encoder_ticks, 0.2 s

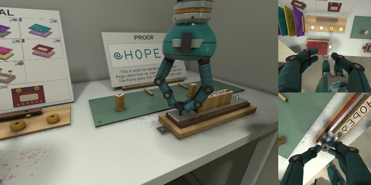R joints 128 79 -117 131 -86 61 28, 384 -227 862, 0 0 -100, -73 -68 0, 16, tips 0 -17 145, 12 16 146, -12 16 146. L joints 116 64 -62 109 -70 103 -15, 436 137 1057, 0 0 -100, 0 -100 0, 34, tips 0 26 145, 12 -25 146, -12 -25 146. Torso joints 420. Base. Camera 185 -39 988, 84 -39 -38, -42 -91 0
3506,2949,717,3535,1068,2737,2371,16,0,-17,145,12,16,146,-12,16,146,3368,2778,1339,3289,1249,3217,1875,34,0,26,145,12,-25,146,-12,-25,146,420,0,0,2048

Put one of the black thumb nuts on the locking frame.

3497,2947,715,3532,1063,2731,2369,1,0,-11,142,12,11,145,-12,11,145,3368,2778,1339,3289,1250,3217,1875,34,0,26,145,12,-25,146,-12,-25,146,420,0,0,2048
